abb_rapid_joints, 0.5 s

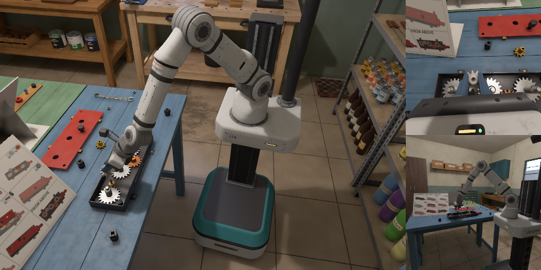R joints 38 39 111 -95 26 -51, 474 -449 95, 11 -63 -77, -98 -18 1, 21. Torso joints 551. Base. Camera 1042 67 898, -70 -19 -68, -27 96 1
MoveAbsJ [38.3,38.9,111.3,-94.5,25.5,-51.5], vmax, fine, tool0;
g_MoveTo 20.6;
Set_torso [551.1];
Set_base [0.0,0.0,0.0];

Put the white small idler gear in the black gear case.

MoveAbsJ [37.6,42.2,110.6,-99.6,25.9,-45.5], vmax, fine, tool0;
g_MoveTo 9.4;
Set_base [0.2,0.0,0.0];
